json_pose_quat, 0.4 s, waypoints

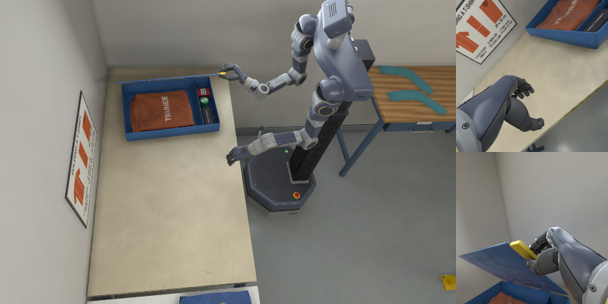R 492 -162 1098, 97 -11 -21, 6 -73 68, 6, tips 15 34 124, 21 55 125, 4 56 124, -13 57 121, -27 52 109. L 431 269 927, 0 0 -100, -98 17 0, 63, tips 15 -8 125, 21 -86 126, 4 -85 126, -13 -86 122, -28 -88 109. Base. Camera 734 1174 2462, -14 -52 -84, -99 11 10
{"right": {"position": [0.492, -0.162, 1.098], "rotation": [0.269, 0.737, 0.250, 0.568], "gripper": 0.006, "thumb": [0.015, 0.034, 0.124], "index": [0.021, 0.055, 0.125], "middle": [0.004, 0.056, 0.124], "ring": [-0.013, 0.057, 0.121], "little": [-0.027, 0.052, 0.109]}, "left": {"position": [0.431, 0.269, 0.927], "rotation": [0.002, -0.643, 0.766, 0.000], "gripper": 0.063, "thumb": [0.015, -0.008, 0.125], "index": [0.021, -0.086, 0.126], "middle": [0.004, -0.085, 0.126], "ring": [-0.013, -0.086, 0.122], "little": [-0.028, -0.088, 0.109]}, "base": [0.000, 0.000, 0.000]}

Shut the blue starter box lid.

{"right": {"position": [0.489, -0.132, 1.068], "rotation": [0.306, 0.717, 0.301, 0.549], "gripper": 0.000, "thumb": [0.016, 0.046, 0.120], "index": [0.021, 0.050, 0.123], "middle": [0.004, 0.054, 0.124], "ring": [-0.012, 0.057, 0.121]}, "left": {"thumb": [0.015, -0.007, 0.125], "middle": [0.004, -0.086, 0.126], "little": [-0.027, -0.088, 0.109]}}
